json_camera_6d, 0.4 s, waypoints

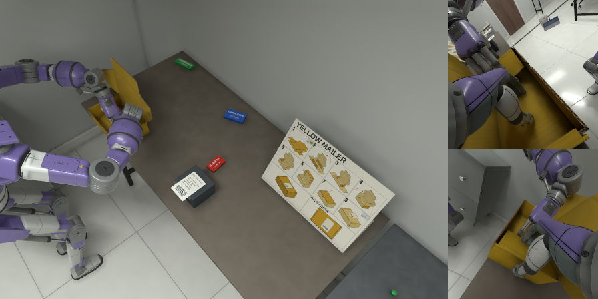R -428 -78 1489, -1 58 81, -65 -62 44, 58, tips 15 10 124, 21 83 125, 4 83 125, -12 83 122. L -510 -123 1579, -2 56 83, -59 -68 44, 51, tips 15 -14 124, 21 -79 125, 4 -81 125, -12 -80 122. Base. Camera 2026, 0 -59 -81
{"right": {"position": [-0.428, -0.078, 1.489], "rotation": [-0.759, 0.528, -0.381, -0.651, -0.620, 0.437], "gripper": 0.058, "thumb": [0.015, 0.010, 0.124], "index": [0.021, 0.083, 0.125], "middle": [0.004, 0.083, 0.125], "ring": [-0.012, 0.083, 0.122]}, "left": {"position": [-0.510, -0.123, 1.579], "rotation": [-0.807, 0.479, -0.345, -0.590, -0.678, 0.439], "gripper": 0.051, "thumb": [0.015, -0.014, 0.124], "index": [0.021, -0.079, 0.125], "middle": [0.004, -0.081, 0.125], "ring": [-0.012, -0.080, 0.122]}, "base": [0.000, 0.000, 0.000]}

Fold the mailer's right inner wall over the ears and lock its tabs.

{"right": {"position": [-0.428, -0.057, 1.520], "rotation": [-0.759, 0.526, -0.384, -0.651, -0.588, 0.481], "gripper": 0.049, "thumb": [0.015, 0.016, 0.124], "index": [0.021, 0.079, 0.125], "middle": [0.004, 0.082, 0.126], "ring": [-0.012, 0.076, 0.122]}, "left": {"position": [-0.512, -0.119, 1.588], "rotation": [-0.807, 0.477, -0.347, -0.589, -0.693, 0.417], "gripper": 0.050, "thumb": [0.015, -0.014, 0.124], "index": [0.021, -0.078, 0.126], "middle": [0.004, -0.080, 0.125], "ring": [-0.012, -0.080, 0.122]}, "base": [0.000, 0.000, 0.000]}
